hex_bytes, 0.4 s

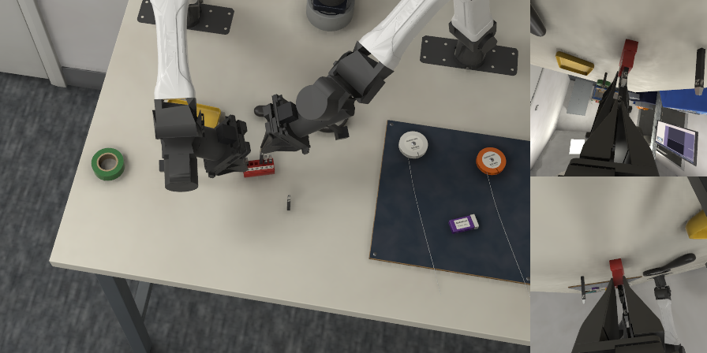R -49 1485 772, 76 64 13, -16 -1 99, 14. L 0 1430 779, -82 56 -9, 13 2 -99, 5. Camera 2323, 0 89 45, 100 0 0

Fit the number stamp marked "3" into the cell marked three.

7FD800804800800800D768328008198058167FCFA6
